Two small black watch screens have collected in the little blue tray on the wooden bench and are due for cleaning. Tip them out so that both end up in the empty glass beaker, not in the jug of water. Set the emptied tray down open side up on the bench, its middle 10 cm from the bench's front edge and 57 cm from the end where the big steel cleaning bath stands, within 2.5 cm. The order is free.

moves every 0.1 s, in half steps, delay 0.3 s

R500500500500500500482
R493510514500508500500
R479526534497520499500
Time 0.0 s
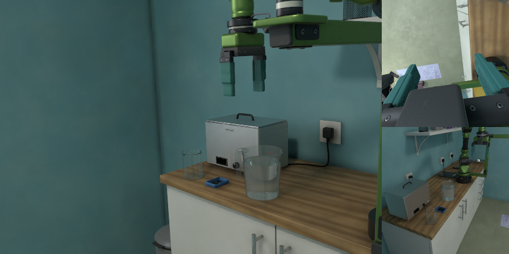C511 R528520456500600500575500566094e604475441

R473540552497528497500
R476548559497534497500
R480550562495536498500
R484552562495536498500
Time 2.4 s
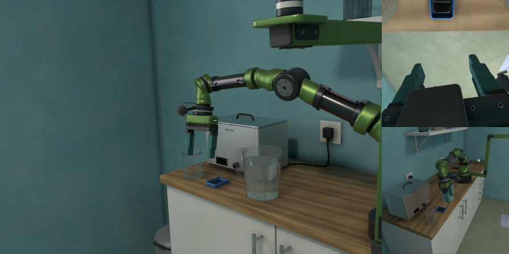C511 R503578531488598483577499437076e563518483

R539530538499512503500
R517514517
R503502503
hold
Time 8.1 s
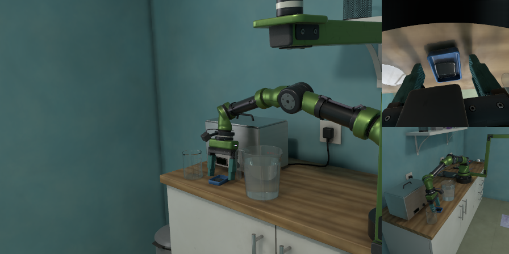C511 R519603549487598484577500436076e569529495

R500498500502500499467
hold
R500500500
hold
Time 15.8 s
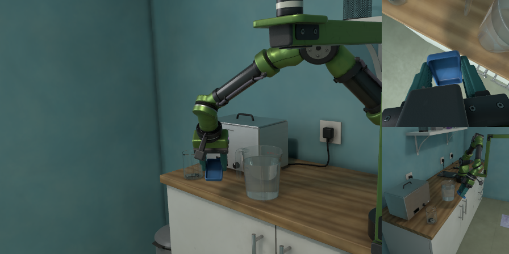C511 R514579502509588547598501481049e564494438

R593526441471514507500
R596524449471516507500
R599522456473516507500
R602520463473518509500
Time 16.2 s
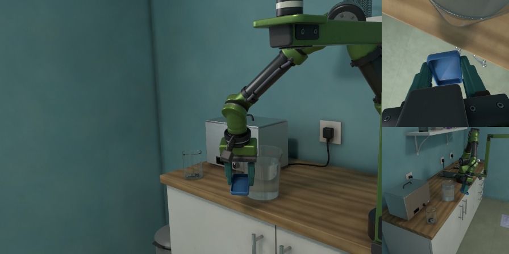C511 R531586487506596526596501473049e578484439

R604518473474520510500
R604518484476522510500
R600518503476524510500
R592518519477526512500
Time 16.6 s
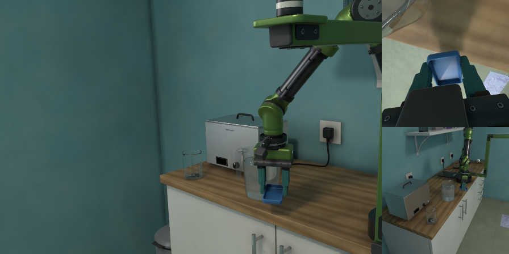C511 R555591477500600503592501460049e597476443

R569526537480526510500
R545534547486522508500
R523538540491514506500
R508536525497506503500
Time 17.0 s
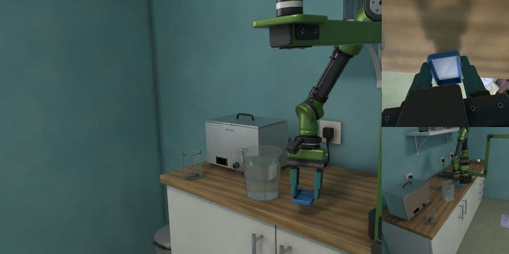C511 R574595481491599487582500443049e602476448

R501528513500502500500
R500518504
R501510502
R500504500
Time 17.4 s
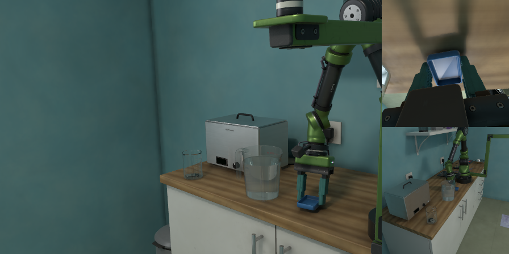C511 R577603487487598484578500437049e593480457

hold
hold
R500500500500500500527
hold
hold
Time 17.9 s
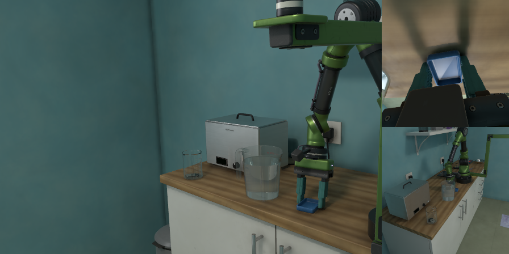C511 R577604487487598484578500437049e592480458

hold
hold
hold
R500484500
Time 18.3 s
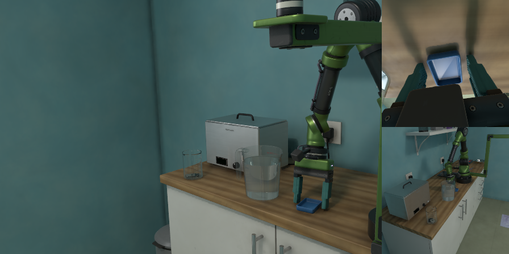C511 R577604487487598484578500437075e592480458

R500456500
R498428501
R498408501
R500404500498500501500
R502410499
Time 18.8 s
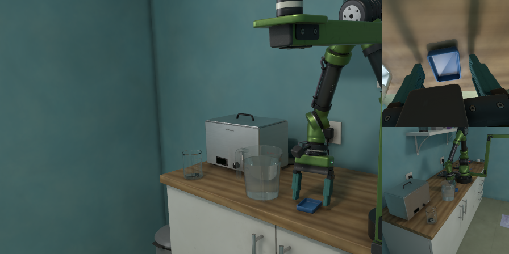C511 R577600487487598484578500437076e596478455

R502436499
R500470500
R500492500
hold
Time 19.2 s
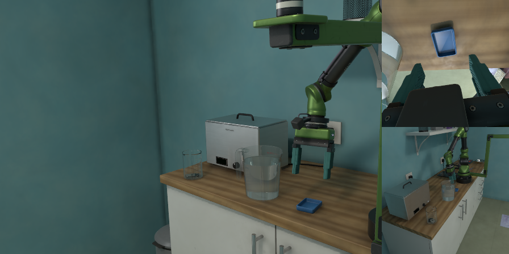C511 R577580487486598484578501437076e613474444

hold
hold
hold
hold
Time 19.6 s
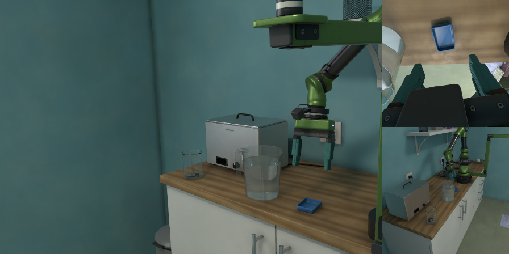C511 R577576487487598484578500437076e616474442

hold
hold
hold
hold
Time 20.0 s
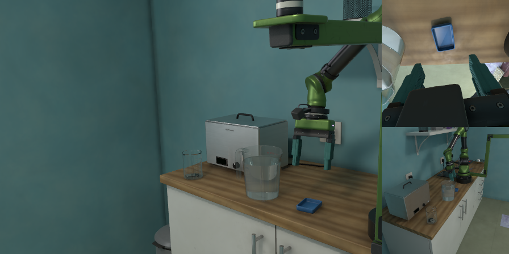C511 R577576487487598484578500437076e616474442

hold
hold
hold
hold
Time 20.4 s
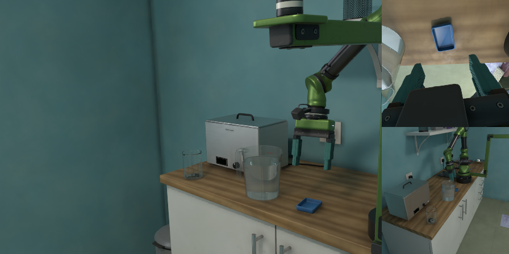C511 R577576487487598484578500437076e616474442

done
